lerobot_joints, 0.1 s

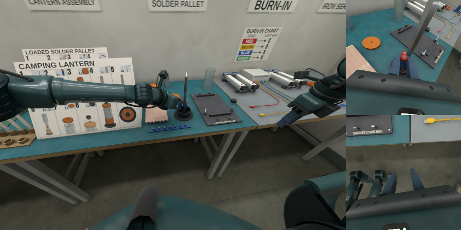R joints 136 101 -113 117 -87 103 9, 331 -458 890, 17 4 -98, 17 -99 -1, 36. L joints 102 15 -110 92 -126 22 55, 555 -125 875, 50 -70 -51, -82 -57 -1, 17. Torso joints 232. Base. Camera 113 -15 1170, 75 -14 -64, -18 -98 0
{"right_j1.pos": 136.3, "right_j2.pos": 100.6, "right_j3.pos": -113.1, "right_j4.pos": 117.0, "right_j5.pos": -87.4, "right_j6.pos": 103.4, "right_j7.pos": 8.8, "right_grip.pos": 33, "left_j1.pos": 102.2, "left_j2.pos": 15.0, "left_j3.pos": -110.1, "left_j4.pos": 91.9, "left_j5.pos": -126.1, "left_j6.pos": 21.6, "left_j7.pos": 54.6, "left_grip.pos": 15, "t1.pos": 232.1, "forward.pos": 0.0, "left.pos": 0.0, "turn_left.pos": 0.0}

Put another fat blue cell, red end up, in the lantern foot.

{"right_j1.pos": 136.3, "right_j2.pos": 100.5, "right_j3.pos": -113.1, "right_j4.pos": 117.0, "right_j5.pos": -87.4, "right_j6.pos": 103.4, "right_j7.pos": 8.8, "right_grip.pos": 33, "left_j1.pos": 100.6, "left_j2.pos": 15.0, "left_j3.pos": -109.5, "left_j4.pos": 91.6, "left_j5.pos": -128.0, "left_j6.pos": 21.9, "left_j7.pos": 54.9, "left_grip.pos": 11, "t1.pos": 232.1, "forward.pos": 0.2, "left.pos": 0.1, "turn_left.pos": 0.0}
